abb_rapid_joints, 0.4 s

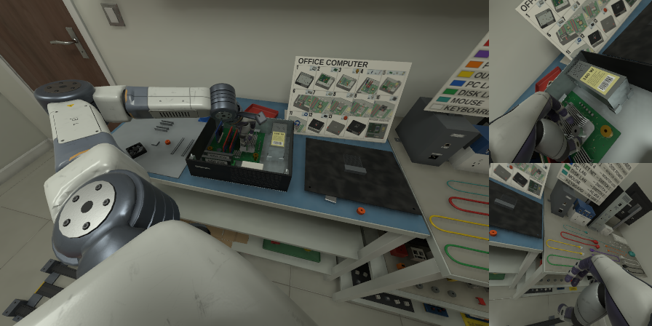R joints 121 78 -104 139 75 -79 63, 423 -268 187, 0 0 -100, 100 0 0, 37, tips 15 20 124, 24 73 125, 6 73 125, -10 40 66, -22 39 60. L joints 105 90 -110 125 56 -64 61, 466 406 75, 0 -1 -100, -96 -28 0, 13, tips 15 -27 124, 15 -67 126, 7 -44 74, -10 -41 66, -21 -39 59. Torso joints 598. Base. Head 45 48. Camera 105 56 508, 47 48 -74, 71 -70 0
T_ROB_R: MoveAbsJ [121.5,77.6,-103.8,139.0,74.6,-78.6,63.0], vmax, fine, tool0;
T_ROB_R: g_MoveTo 37.4;
T_ROB_R: Set_thumb [14.5,20.4,124.0];
T_ROB_R: Set_index [23.9,72.6,125.2];
T_ROB_R: Set_middle [6.4,72.9,125.1];
T_ROB_R: Set_ring [-9.9,40.0,66.0];
T_ROB_R: Set_little [-21.6,39.0,59.6];
T_ROB_L: MoveAbsJ [104.6,89.5,-110.1,125.5,55.6,-64.2,61.0], vmax, fine, tool0;
T_ROB_L: g_MoveTo 13.1;
T_ROB_L: Set_thumb [15.3,-27.2,124.4];
T_ROB_L: Set_index [15.2,-66.9,125.7];
T_ROB_L: Set_middle [6.5,-43.9,74.4];
T_ROB_L: Set_ring [-10.0,-40.5,66.0];
T_ROB_L: Set_little [-21.0,-39.4,59.4];
Set_torso [597.7];
Set_base [0.0,0.0,0.0];
Set_head [45.2,48.0];

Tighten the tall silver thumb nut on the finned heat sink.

T_ROB_R: Set_thumb [14.6,20.3,124.0];
T_ROB_R: Set_index [23.7,72.8,125.0];
T_ROB_R: Set_middle [6.4,73.1,125.2];
T_ROB_R: Set_ring [-10.0,40.2,65.5];
T_ROB_R: Set_little [-21.3,39.1,59.3];
T_ROB_L: MoveAbsJ [105.7,70.5,-113.4,120.7,58.7,-98.6,120.2], vmax, fine, tool0;
T_ROB_L: g_MoveTo 12.8;
T_ROB_L: Set_thumb [15.4,-27.3,124.4];
T_ROB_L: Set_index [15.4,-66.1,125.7];
T_ROB_L: Set_middle [6.3,-43.6,74.1];
T_ROB_L: Set_ring [-10.0,-40.8,65.9];
T_ROB_L: Set_little [-21.4,-39.4,58.7];
Set_base [-0.2,0.1,0.0];
Set_head [45.1,48.0];
